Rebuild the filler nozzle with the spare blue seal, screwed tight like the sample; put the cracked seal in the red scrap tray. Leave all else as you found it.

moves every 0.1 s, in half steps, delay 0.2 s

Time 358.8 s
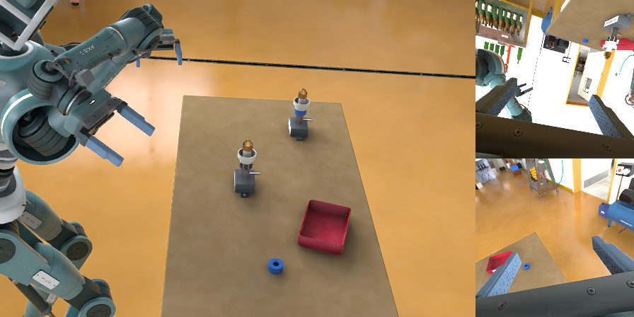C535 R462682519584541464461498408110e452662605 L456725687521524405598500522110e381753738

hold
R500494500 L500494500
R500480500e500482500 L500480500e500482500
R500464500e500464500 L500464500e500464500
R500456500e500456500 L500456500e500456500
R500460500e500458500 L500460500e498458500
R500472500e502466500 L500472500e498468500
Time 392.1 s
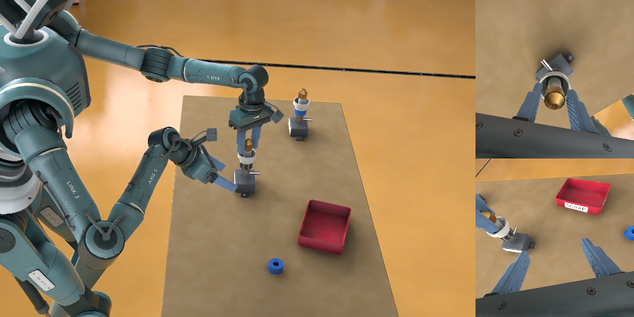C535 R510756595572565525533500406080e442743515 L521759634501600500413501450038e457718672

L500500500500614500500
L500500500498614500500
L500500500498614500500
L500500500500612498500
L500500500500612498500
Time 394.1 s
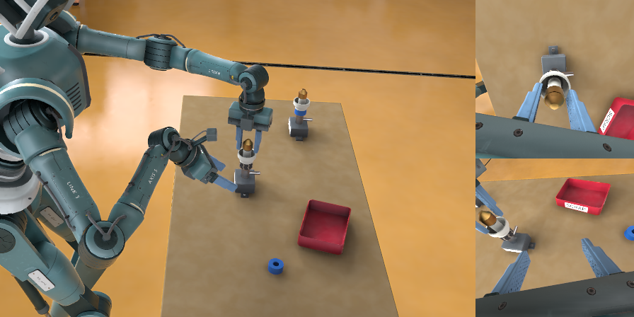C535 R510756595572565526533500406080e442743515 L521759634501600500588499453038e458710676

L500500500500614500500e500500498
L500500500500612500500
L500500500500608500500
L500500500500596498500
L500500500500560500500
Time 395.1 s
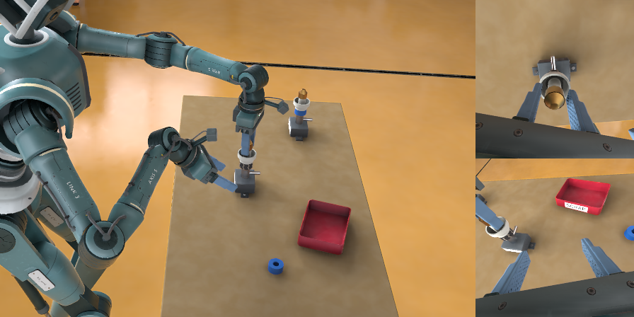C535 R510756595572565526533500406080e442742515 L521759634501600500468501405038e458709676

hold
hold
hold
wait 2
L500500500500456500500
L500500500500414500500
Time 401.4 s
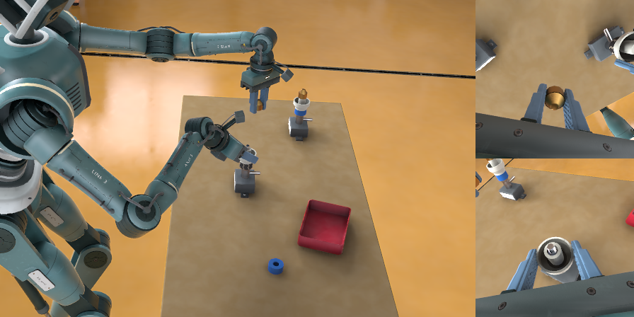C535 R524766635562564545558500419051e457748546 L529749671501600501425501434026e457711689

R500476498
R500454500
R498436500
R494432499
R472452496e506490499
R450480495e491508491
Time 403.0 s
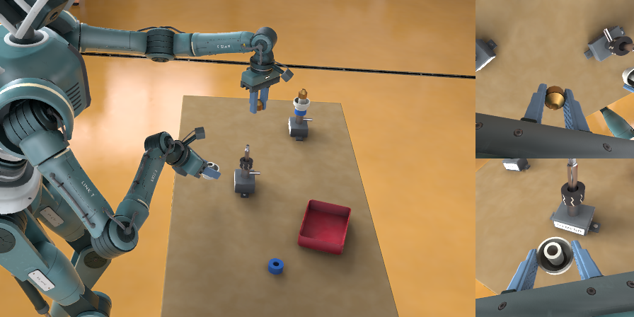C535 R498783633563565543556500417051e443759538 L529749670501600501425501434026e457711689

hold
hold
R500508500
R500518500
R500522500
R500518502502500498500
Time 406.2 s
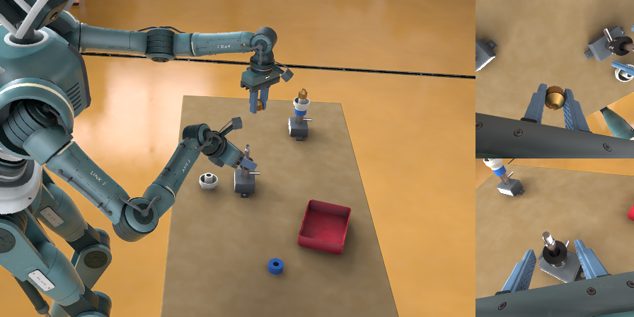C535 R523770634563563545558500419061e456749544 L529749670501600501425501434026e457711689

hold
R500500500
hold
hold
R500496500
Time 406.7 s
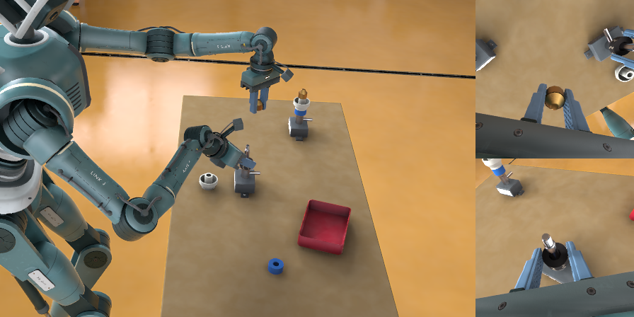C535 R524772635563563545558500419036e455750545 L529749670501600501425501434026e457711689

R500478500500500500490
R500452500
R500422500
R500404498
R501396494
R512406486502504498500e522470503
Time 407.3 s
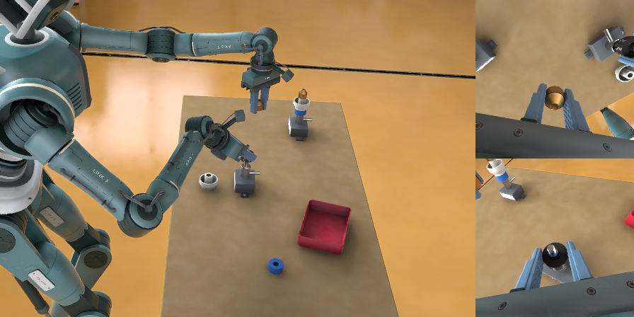C535 R524758635563564545558500419036e459745545 L529749671501600501425501434026e457711689

R538458459500516500500e508486499
R568516437498528502500e499500494
R584536424500534502500e495504491
R587540422500534502500e497504495
R584542424500532500500e500502500
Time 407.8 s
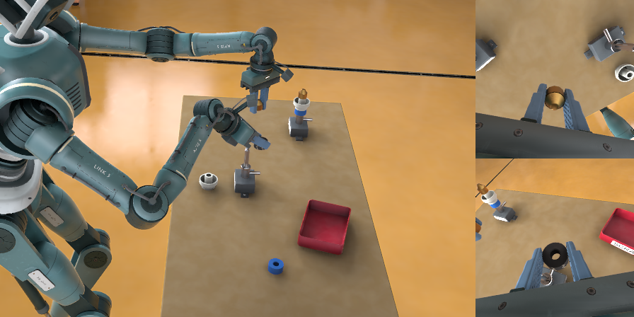C535 R537751624570563534544500410036e462741544 L529749670501600501425501434026e457711689

R584542424500532500500e503500507
R584540424500534500500e506498515
R584538424500534500500e511494524
R582538425498534500500e514488530
R582540425500532500500
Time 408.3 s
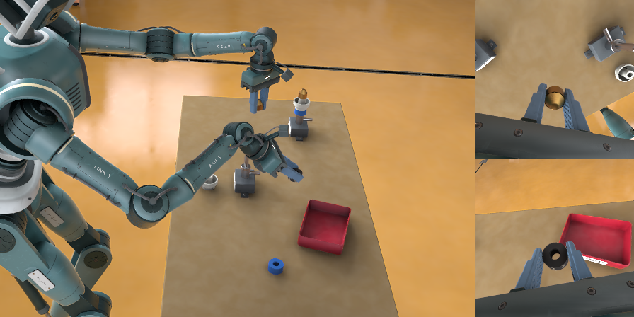C535 R560761603576563512515501401036e463740547 L529749670501600501425501434026e457711689

R575548432500530500500
R565554441500526500500
R540554466500516500500
R516546486
R503528496498502500500
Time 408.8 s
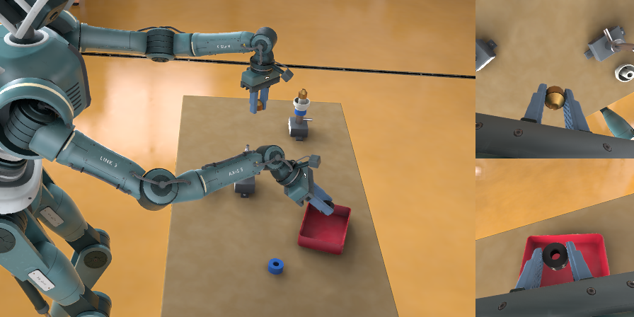C535 R577774587577564493491501400036e467736558 L529749671501600501425501434026e457711689

R500510500
hold
hold
R500514500
R500530500
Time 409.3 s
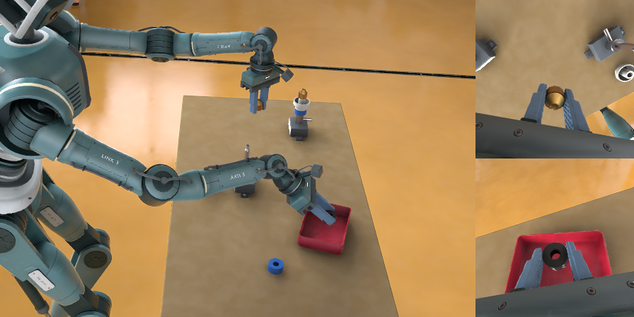C535 R577777586577563492490500401036e467736560 L529749671501600501425501434026e457711689

R500542502
R500542502
R500536500
R500526500
hold
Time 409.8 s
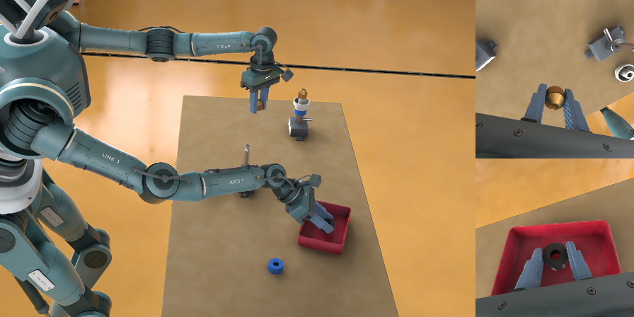C535 R578787586577563492490500401036e467737564 L529749670501600501425501434026e457711689

R500514500502500500515
hold
hold
hold
R498502498500500502520
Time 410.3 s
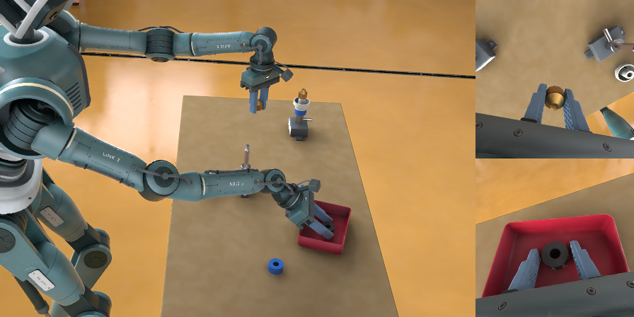C535 R578788587577563492490500400051e467737565 L529749671501600501425501434026e457711689

R494486499
R490464499
R482440495
R469430489
R452446469500502500500
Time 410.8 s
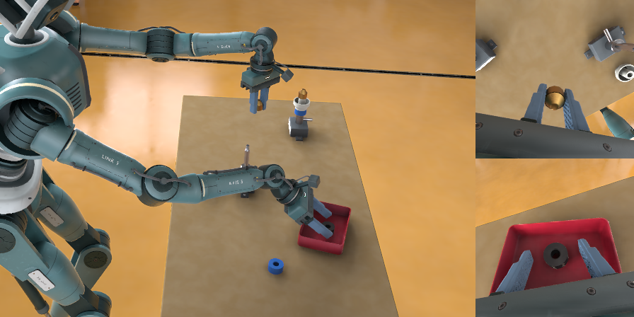C535 R576782586577563492490500400071e466739559 L529749671501600501425501434026e457711689

R437472446
R431492433500502500500
R428502428500502498500
R426506428
R426506426500502500500
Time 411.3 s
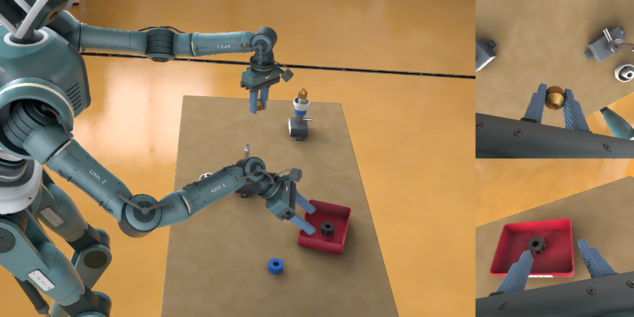C535 R560774573577563491489500401071e456744535 L529749670501600501425501434026e457711689

R428506426
R430510429500504500500
R451524438
R475540452
R499544469
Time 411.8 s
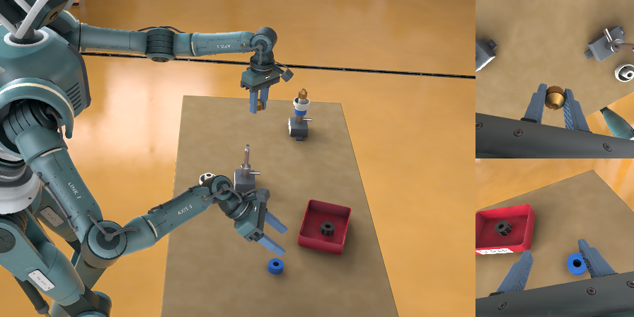C535 R542777555577562490487500401071e440744514 L529749670501600501425501434026e457711689

R510536487
R510518498
R504506501
hold
hold
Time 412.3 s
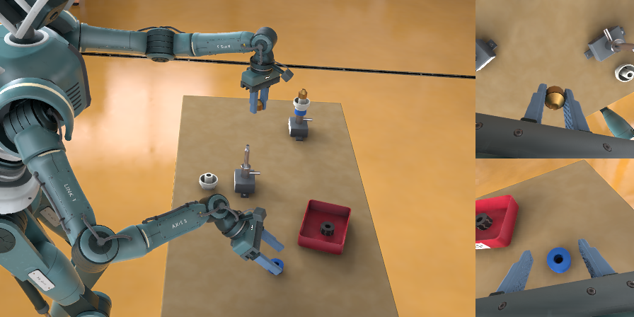C535 R543784551577563490487500401071e439745514 L529749671501600501425501434026e457711689

R498508498500500502480
R496518497
R496522497
R498518500
hold
R500504500
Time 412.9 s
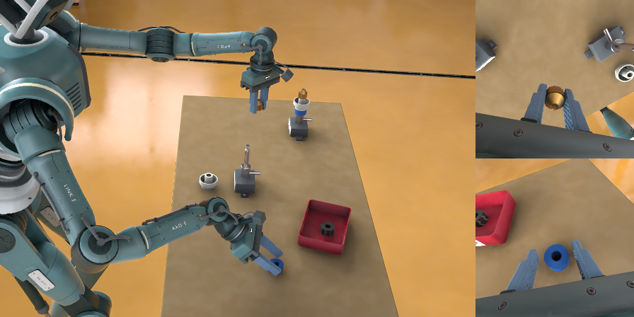C535 R542788550577563489487500401051e438746514 L529749670501600501425501434026e457711689

hold
R500500500500500500478
hold
hold
hold
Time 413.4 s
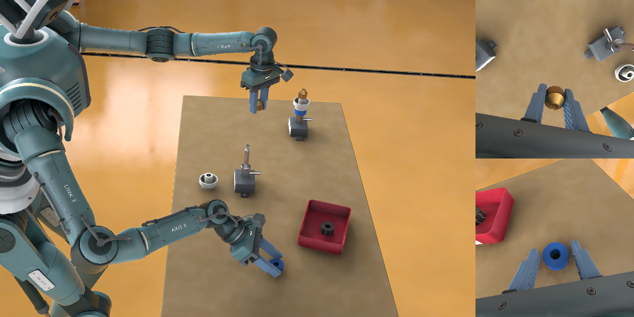C535 R542789550577563489487500401040e438746514 L529749670501600501425501434026e457711689

hold
hold
R498486500500500500491
R497464504
R490446523500494500500
R480436554500484500500
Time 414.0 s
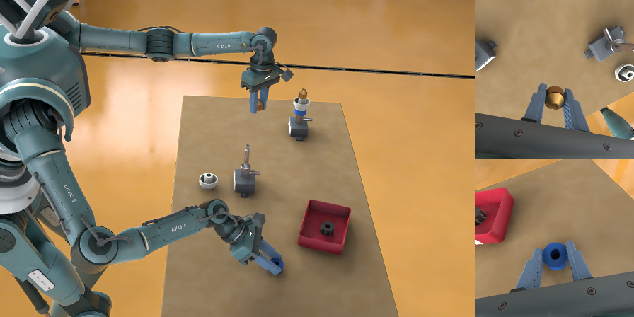C535 R542787550577563489487500401035e438745514 L529749670501600501425501434026e457711689

R470438580500478500500e506494499
R464446594500474500500
R462452602500472500500
R460452603500472500500
R460452603500472500500
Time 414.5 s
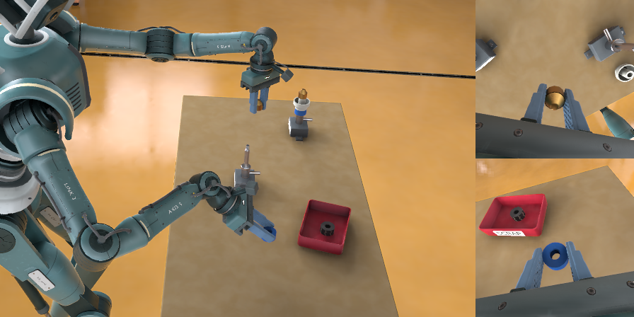C535 R535771569578563503504500400035e441743514 L529749671501600501425501434026e457711689

R460452603500472500500
R460454603500472500500
R462454606500472500500
R468458606502470500500e535506550
R477464610502470500500
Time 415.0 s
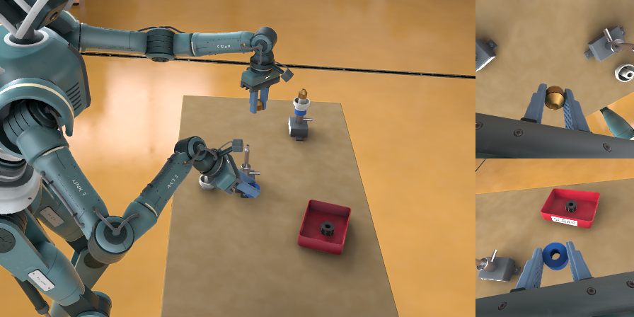C535 R525759597574563522529500404035e449742522 L529749670501600501425501434026e457711689

R491472612500472498500
R503480612500472498500
R510490597500476500500
R512496571500482500500
R508498542500490500500
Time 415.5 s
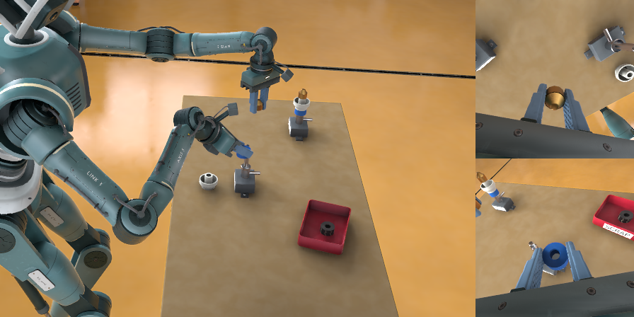C535 R522751628565563542554500416035e460742539 L529749671501600501425501434026e457711689

hold
hold
R500500498
hold
R503506505
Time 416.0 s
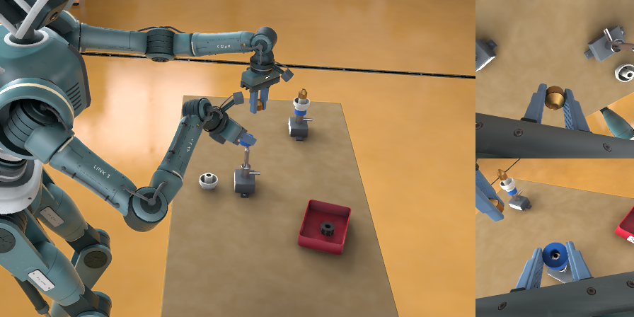C535 R523751634563563545558500419035e462741543 L529749670501600501425501434026e457711689

R508516511
R508524513
R505528507
R502534502
R500538500e484522500
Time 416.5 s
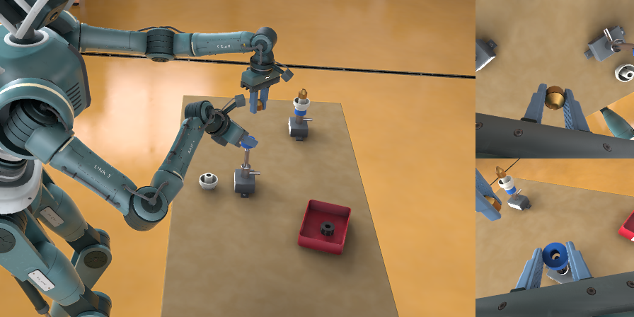C535 R524755636563563545558500419035e461742545 L529749671501600501425501434026e457711689

R500544500
R500558500
R500578500499500504500
R500594500
R502566500
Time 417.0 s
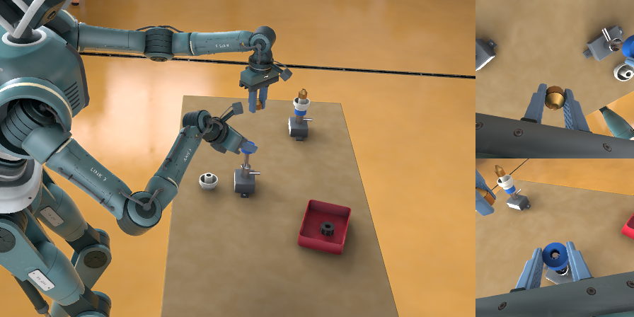C535 R524763635565560546558500419035e457747544 L528749670501600501425501434026e457711689

R500544500
R502536500
hold
hold
hold
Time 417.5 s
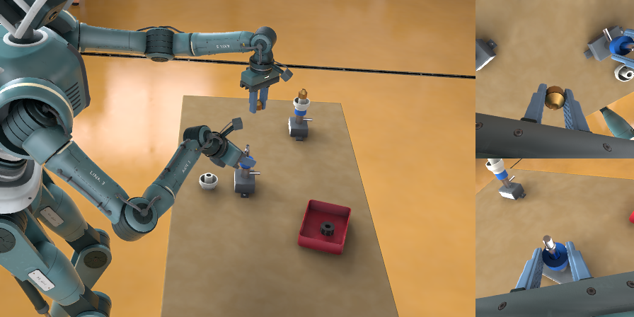C535 R524771635564561546558500419035e456749544 L528749670501600501425501434026e457711689

R502524502
R502530502
hold
hold
R502514500
R500508500497500506516
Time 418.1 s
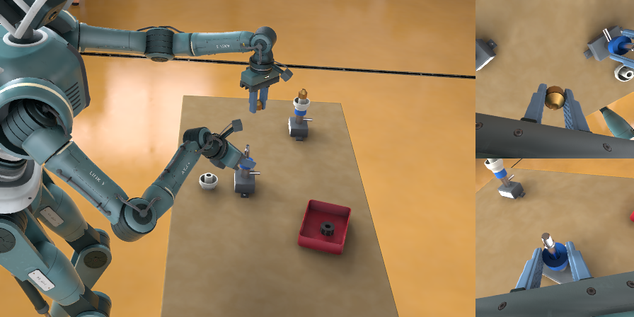C535 R524772635565561546558500419035e455750544 L528749670501600501425501434026e457711689

R500506500
hold
hold
R498496500500500500529
R485486490
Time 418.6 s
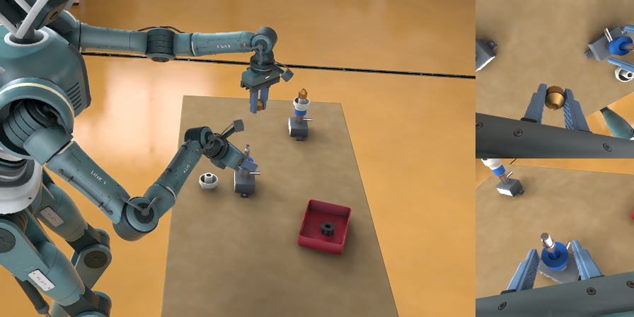C535 R524772636563563546558500419051e456749545 L529749671501600501425501434026e457711689

R471474479
R450466470
R434468470e481504463
R416492479498502502500e472518472
R406520494e466530485
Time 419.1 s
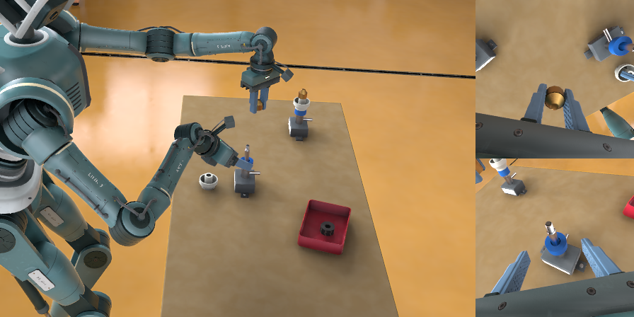C535 R515766630563563546558500419080e453749537 L529749670501600501425501434026e457711689

R420544506500504502500
R445558514500504502500
R475556517
R502544514
R509524507
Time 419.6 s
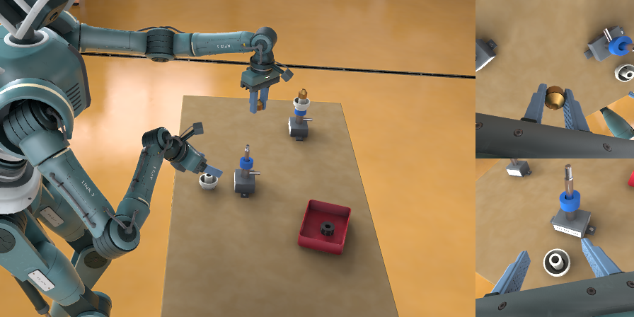C535 R497776632564564543556500417080e445757537 L529749671501600501425501434026e457711689

hold
hold
R500500500
R500504500500500500486
R500518500
R500534502
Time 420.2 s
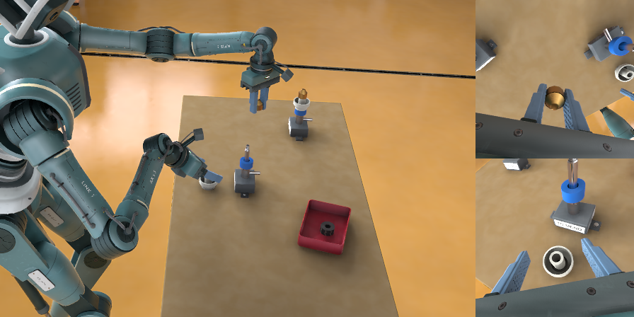C535 R499780632563564543556500417080e445758537 L529749670501600501425501434026e457711689

R500540502
R500536500
R500522500
hold
hold
